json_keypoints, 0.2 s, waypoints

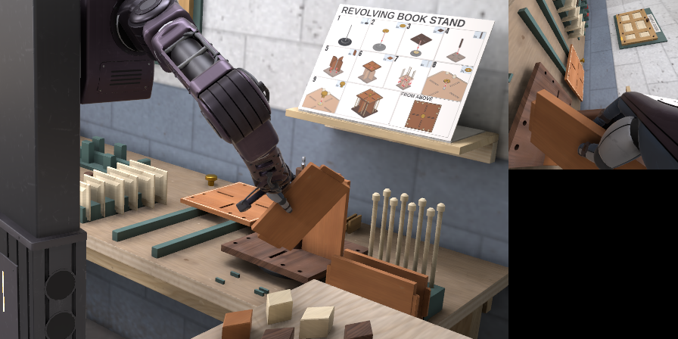R 326 -250 211, 65 -4 -76, 32 92 22, 6, tips 14 30 104, 16 49 106, 4 47 105, -10 45 102, -23 44 92. Base. Camera -686 -1316 696, 63 73 -27, 77 -64 6
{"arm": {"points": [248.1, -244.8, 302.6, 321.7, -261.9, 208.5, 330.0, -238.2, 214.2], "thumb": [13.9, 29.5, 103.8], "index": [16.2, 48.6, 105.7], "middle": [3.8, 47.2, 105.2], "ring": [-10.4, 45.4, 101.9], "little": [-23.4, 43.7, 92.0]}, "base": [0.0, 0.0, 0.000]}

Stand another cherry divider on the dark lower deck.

{"arm": {"points": [242.5, -219.4, 293.0, 328.8, -232.8, 210.0, 332.8, -213.5, 213.5], "thumb": [11.9, 56.5, 90.8], "index": [16.6, 29.5, 96.7], "middle": [4.0, 39.9, 101.7], "ring": [-10.0, 43.6, 101.1], "little": [-22.7, 43.0, 91.6]}, "base": [0.1, 0.0, 0.000]}
